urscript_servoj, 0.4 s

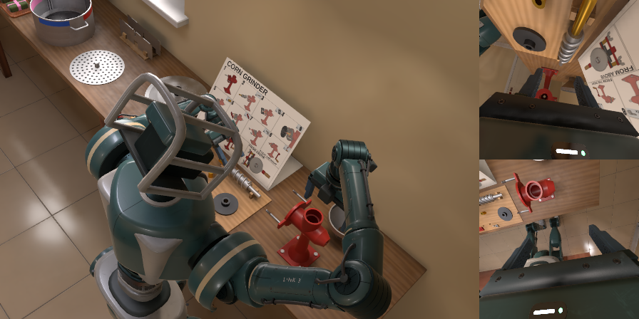R joints -15 133 42 115 136 -89 46, 340 -241 1208, 0 0 -100, 0 -100 0, 110. L joints 27 44 -25 92 95 -82 111, 456 197 901, 0 -74 -67, 100 1 -1, 62. Torso joints 424. Base. Camera -320 -521 2154, 48 43 -76, 74 -66 10
servoj([-0.2591, 2.3211, 0.7275, 2.0041, 2.3664, -1.5464, 0.8034]) # right
rq_move(0) # right
servoj([0.4732, 0.7645, -0.4448, 1.6036, 1.6512, -1.4374, 1.9431]) # left
rq_move(112) # left
set_torso([0.424])
set_base([0.000, 0.000, 0.0000])

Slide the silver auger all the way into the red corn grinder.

servoj([0.4918, 0.7016, -0.4796, 1.4597, 1.6105, -1.4138, 1.8374]) # left
